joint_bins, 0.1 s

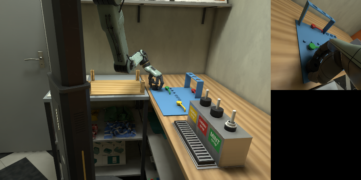R joints -38 23 72 -40 -102 96, 577 223 35, 2 -4 -100, 44 -90 5, 48, tips 19 21 149, 31 88 150, 8 89 150, -13 48 80. Torso joints 771. Base. Camera -309 -800 533, 53 77 -37, 83 -56 3

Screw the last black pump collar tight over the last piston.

128 128 128 128 128 128 66 129 133 127 128 126 128 128 125 128 128 128 127 128 128 128 128
